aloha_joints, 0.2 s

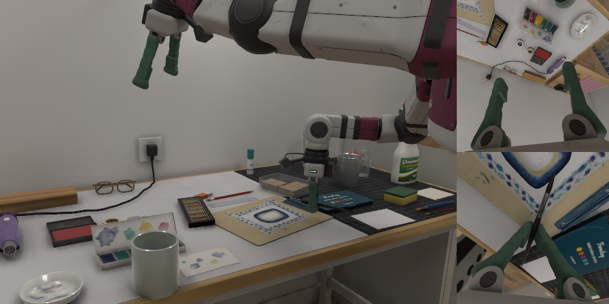R joints -4 53 100 -127 92 11, 310 -380 795, 0 0 -100, -7 -100 0, 0. L joints 92 3 38 -157 101 -156, 603 -48 1141, 33 -21 -92, 9 98 -18, 100. Torso joints 750. Camera 258 682 1169, 26 -94 -22, -96 -27 2
[1.608, 0.060, 0.663, -2.742, 1.762, -2.728, 1.00, -0.070, 0.922, 1.744, -2.224, 1.608, 0.187, 0.00, 0.750]

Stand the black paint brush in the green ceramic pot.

[1.607, 0.060, 0.663, -2.743, 1.762, -2.728, 1.00, -0.054, 0.948, 1.787, -2.186, 1.630, 0.213, 0.00, 0.750]
